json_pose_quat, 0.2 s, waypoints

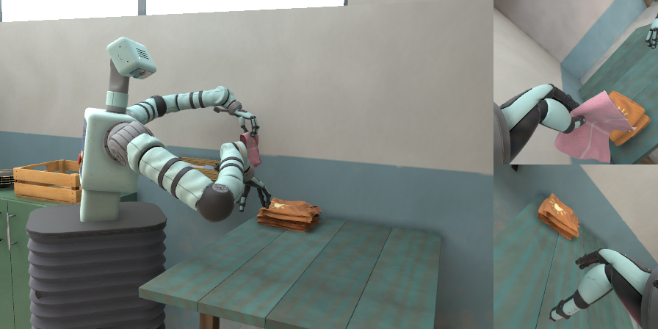R 443 -176 952, 0 0 -100, 94 33 0, 81, tips 13 -10 103, 18 89 104, 4 88 105. L 585 238 1140, 16 -16 -97, -69 68 -23, 0, tips 13 -34 103, 17 -47 105, 4 -47 104. Base. Camera -89 -1499 1324, 35 92 -16, 94 -35 3
{"right": {"position": [0.443, -0.176, 0.952], "rotation": [0.000, 0.579, 0.815, -0.001], "gripper": 0.081, "thumb": [0.013, -0.010, 0.103], "index": [0.018, 0.089, 0.104], "middle": [0.004, 0.088, 0.105]}, "left": {"position": [0.585, 0.238, 1.140], "rotation": [0.044, -0.382, 0.917, -0.108], "gripper": 0.000, "thumb": [0.013, -0.034, 0.103], "index": [0.017, -0.047, 0.105], "middle": [0.004, -0.047, 0.104]}, "base": [0.000, 0.000, 0.000]}

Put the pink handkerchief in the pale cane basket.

{"right": {"thumb": [0.013, -0.010, 0.104], "index": [0.018, 0.088, 0.105]}, "left": {"position": [0.584, 0.255, 1.123], "rotation": [0.050, -0.382, 0.916, -0.116], "thumb": [0.013, -0.039, 0.101], "index": [0.017, -0.043, 0.103], "middle": [0.004, -0.046, 0.104]}}
